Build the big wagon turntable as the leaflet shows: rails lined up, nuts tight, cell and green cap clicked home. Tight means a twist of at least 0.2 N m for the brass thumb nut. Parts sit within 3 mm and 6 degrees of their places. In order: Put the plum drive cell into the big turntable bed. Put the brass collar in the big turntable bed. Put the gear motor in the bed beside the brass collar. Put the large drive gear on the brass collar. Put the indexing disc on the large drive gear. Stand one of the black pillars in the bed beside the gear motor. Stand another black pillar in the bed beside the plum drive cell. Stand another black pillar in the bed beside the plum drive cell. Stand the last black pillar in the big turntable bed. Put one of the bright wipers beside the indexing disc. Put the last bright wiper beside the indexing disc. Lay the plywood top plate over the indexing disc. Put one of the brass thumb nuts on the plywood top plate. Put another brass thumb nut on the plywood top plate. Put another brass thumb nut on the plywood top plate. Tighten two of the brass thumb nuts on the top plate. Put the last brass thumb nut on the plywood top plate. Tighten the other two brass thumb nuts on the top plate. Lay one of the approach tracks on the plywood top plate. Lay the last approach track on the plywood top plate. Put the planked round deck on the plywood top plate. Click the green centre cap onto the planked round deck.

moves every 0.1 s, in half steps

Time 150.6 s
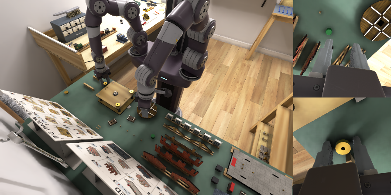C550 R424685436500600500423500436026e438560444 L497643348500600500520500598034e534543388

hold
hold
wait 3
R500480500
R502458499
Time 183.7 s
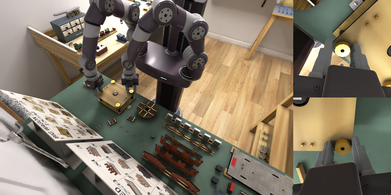C550 R424668399500600500472500404034e449554429 L473667403500600500400500490034e513553408

R501498502501396502500 L503498500500390500500
R501498502500396500500 L503498500500392500500
R502498499500402500500 L503500500500398500500
R497498490498440501500 L514500498497436500500
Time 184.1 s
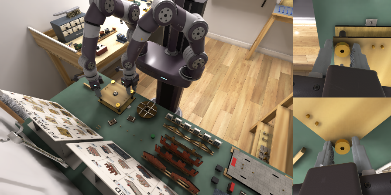C550 R423668399500600500543500410034e449554429 L473667403500600500434500425034e512553408

R493498482498478501500 L523498499497476500500
R504498489 L511498507
R518498503 L496498514
R529496510 L487498522
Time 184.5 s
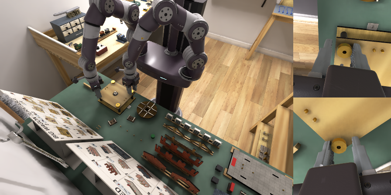C550 R424669398500600500547500411035e449554429 L473667404500600499438499422035e513552409

R536496512 L485498526
R538496505 L490500529503502500500
R536496496 L499500533
R530496480 L511500532
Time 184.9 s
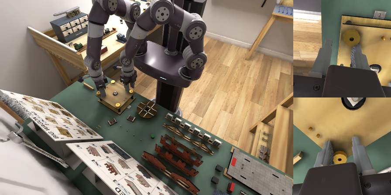C550 R431669400500600501546501411035e453552429 L470667409499600499437499422035e511553411

R521496469 L525500526
R506498466 L532500513
R491498471 L536500499
R478498474 L538500486
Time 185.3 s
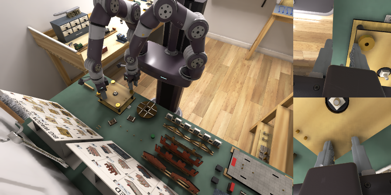C550 R432668394501600501546500411033e454554426 L476667413499600500437499423034e514552413

R465498474 L532500476
R459498479 L523500475
R463498490 L520498478
R467498499 L517498473
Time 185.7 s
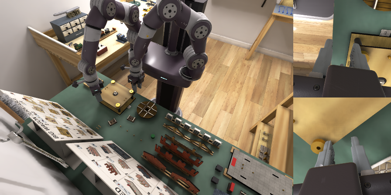C550 R425668389501600499546499411033e450556424 L482667408500600501437500422033e517550411

R468498506 L508498469
R474498522 L494498471
R483498533 L484498477
R498498535 L478500490
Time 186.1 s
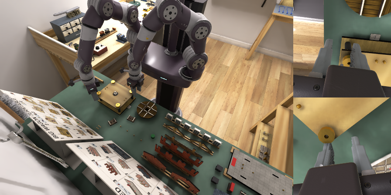C550 R420668393500600499546499411034e448556426 L480667402501600500437501422034e516551408

R514498532 L472498500
R529500531 L466498513
R540500529 L469498526
R544498518 L479498528
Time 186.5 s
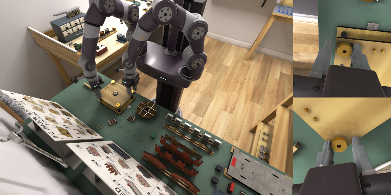C550 R424668398499600500547500412035e450554429 L473667404500600499437499422036e513552409

R537496510 L485500526
R535498504 L490500529
R536498496 L497498531
R531498481 L513498534
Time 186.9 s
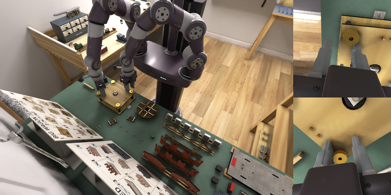C550 R430668400500600501546501411035e453552429 L470667409499600499437499422035e511554411

R523496468 L526498528
R504496465 L532500513
R490498469 L535500502
R478498474 L539500488
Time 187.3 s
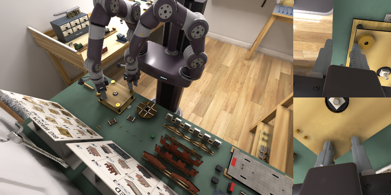C550 R432668394501600501545500411033e454554426 L476667413499600500437499423034e514552413

R468500475 L535500476
R461500481 L525500474
R463498490 L520500478
R466498497 L515500474
